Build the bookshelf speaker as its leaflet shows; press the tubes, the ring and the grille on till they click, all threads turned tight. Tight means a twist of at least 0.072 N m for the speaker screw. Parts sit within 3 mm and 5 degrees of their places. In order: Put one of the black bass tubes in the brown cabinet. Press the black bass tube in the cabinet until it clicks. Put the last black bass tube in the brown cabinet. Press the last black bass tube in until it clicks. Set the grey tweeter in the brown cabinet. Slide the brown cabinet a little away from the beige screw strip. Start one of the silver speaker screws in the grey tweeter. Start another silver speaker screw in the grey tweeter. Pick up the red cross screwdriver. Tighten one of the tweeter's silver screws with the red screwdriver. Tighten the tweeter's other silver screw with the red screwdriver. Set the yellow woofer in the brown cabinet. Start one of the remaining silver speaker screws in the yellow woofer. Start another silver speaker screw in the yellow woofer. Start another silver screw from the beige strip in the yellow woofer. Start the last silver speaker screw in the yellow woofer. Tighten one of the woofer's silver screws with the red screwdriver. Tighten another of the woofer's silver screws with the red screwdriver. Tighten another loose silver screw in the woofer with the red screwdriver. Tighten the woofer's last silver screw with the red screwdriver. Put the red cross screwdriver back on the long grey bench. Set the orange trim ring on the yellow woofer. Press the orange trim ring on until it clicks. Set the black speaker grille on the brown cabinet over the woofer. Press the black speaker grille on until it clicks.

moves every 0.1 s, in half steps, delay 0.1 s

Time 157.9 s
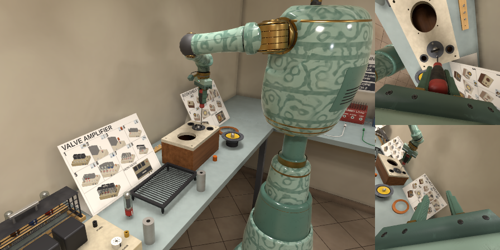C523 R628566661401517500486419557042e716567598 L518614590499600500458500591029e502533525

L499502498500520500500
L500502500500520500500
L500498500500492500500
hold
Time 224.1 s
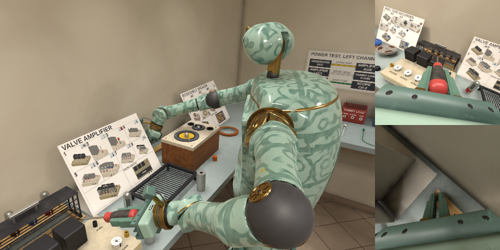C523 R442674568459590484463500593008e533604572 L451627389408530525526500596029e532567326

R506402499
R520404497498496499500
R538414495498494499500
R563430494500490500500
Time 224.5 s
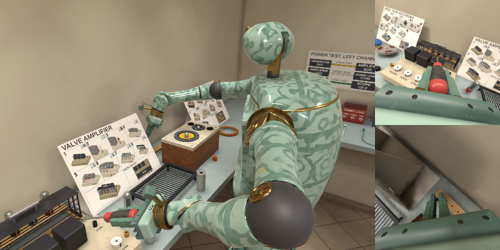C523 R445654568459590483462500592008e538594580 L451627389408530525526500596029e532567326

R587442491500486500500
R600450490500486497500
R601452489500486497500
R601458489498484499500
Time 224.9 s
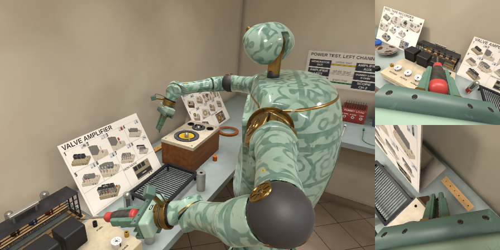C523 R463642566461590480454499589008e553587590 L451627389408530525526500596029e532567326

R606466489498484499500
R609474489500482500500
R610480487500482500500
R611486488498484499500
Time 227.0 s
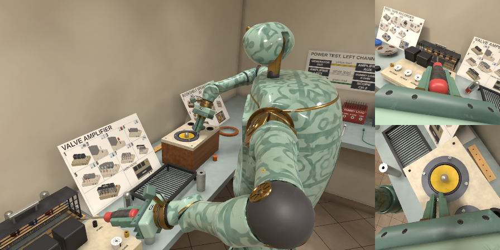C523 R510644561467590471434500575008e596576596 L451627389408530525526500596029e532567326

R502502501
R502504501
R500506500
R500506500
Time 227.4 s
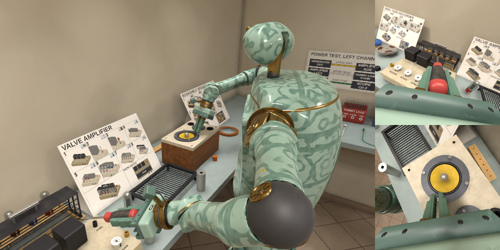C523 R510645561467590471434500575008e596576596 L451627389408530525526500596029e532567326

R500506500
hold
hold
hold
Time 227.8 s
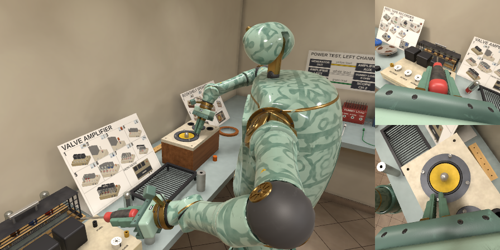C523 R510646561467590471434500575008e596576596 L451627389408530525526500596029e532567326

R500498500500500500509
hold
hold
hold
R500480503
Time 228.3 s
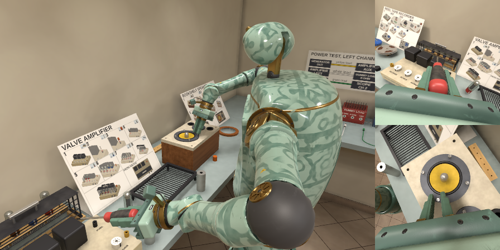C523 R510646561467590471434500575017e596576596 L451627389408530525526500596029e532567326

R500458510500500500516
R499440526
R494432543500498500507
R492436553
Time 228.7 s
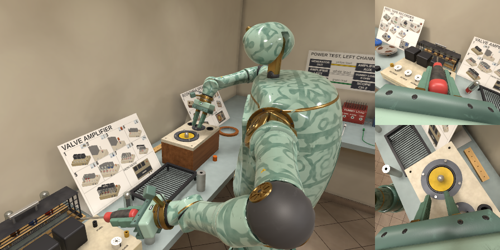C523 R510636565467590471434500575040e598574596 L451627389408530525526500596029e532567326

R489444556
R492456546
R495468531
R497482515
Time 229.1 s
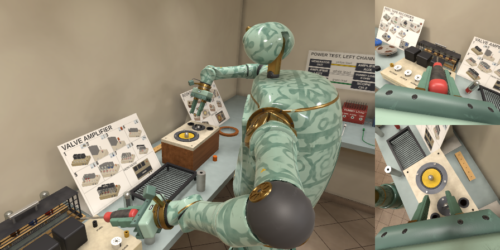C523 R508625576467590471433500575040e599573595 L451627389408530525526500596029e532567326

hold
hold
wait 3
R500492500e503494500 L500490500e500492500
R502478501e503482500 L500476500e500478500
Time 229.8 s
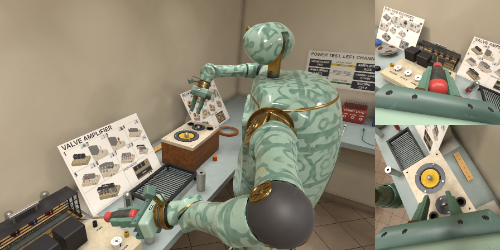C523 R507624577468590471434500575040e598573595 L451627389408530525526500596029e532567326

R503464500e504468498 L503464500e503466500
R503454500e503460500 L503454500e504460498
R501446498502500501500e503456500 L501446498e506454499
R500446500e501458498 L501446498e506452499
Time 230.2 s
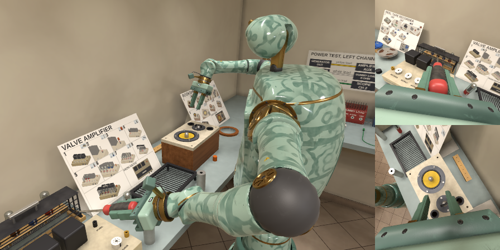C523 R508616577467590471434500575040e598567595 L451620389408530525526500596029e532560326

R500454500e501462498 L500452500e503458500
R500462500e500464500 L500460500e501466498
R500462500e500464500 L500462500e501468498
R500460500e500466500 L500460500e501466498
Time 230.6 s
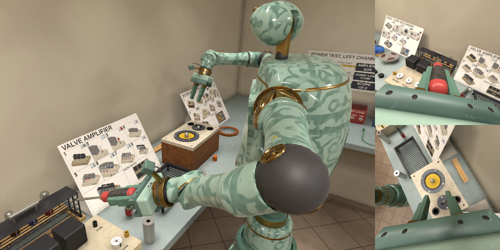C523 R508606577467590471434499575040e599558595 L451609389408530525526500596029e534551326

R500464500e500470500 L502464501e501468498
R500468500e500472500 L502466501e501472498
R500468500e500472500 L500466500e501470498
R500466500e500472497 L500468500e501472498
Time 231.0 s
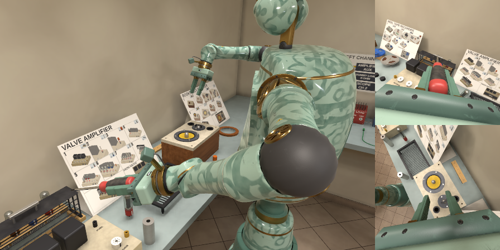C523 R508598577467590471434499575040e598551595 L451601389408530525526500596029e534543326

R500468500e500474500 L501470498e500472500
R500472500e500476500 L501472498e500474497
R502472501e500474500 L500472500e498474499
R502478501e501472498 L500476500e497476500
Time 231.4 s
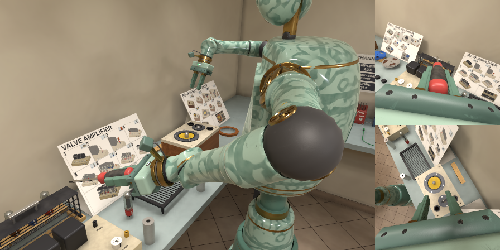C523 R507592577467590471434499575040e598545595 L451595389408530525526500596029e534537326

Re498484499 Le497486500
hold
R500498497498500499500
hold
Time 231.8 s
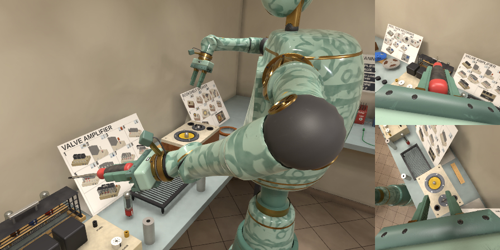C523 R508589577467590471434499575040e598542595 L451592389408530525526500596029e534534326

R500498500
hold
B500498499
B499494498
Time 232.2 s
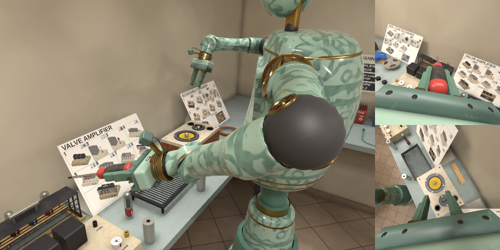C523 R507589577467590471434500575040e598542595 L451592389408530525527500596029e534534326

B498489496
B497484494
B497479491
B496475490
